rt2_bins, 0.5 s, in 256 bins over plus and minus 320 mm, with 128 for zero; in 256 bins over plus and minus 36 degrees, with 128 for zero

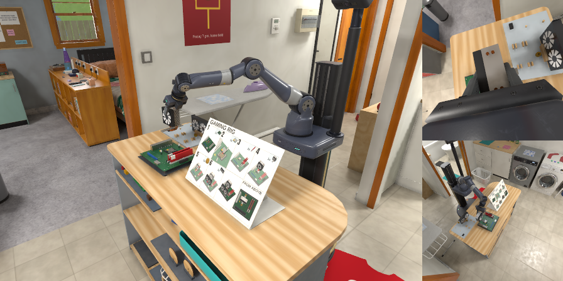R 661 -376 229, 4 -61 -79, -100 -5 0, 52. Base. Camera 1287 820 666, -54 -73 -42, -80 60 -2

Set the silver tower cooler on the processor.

0 144 145 107 128 128 129 158 128 128 128
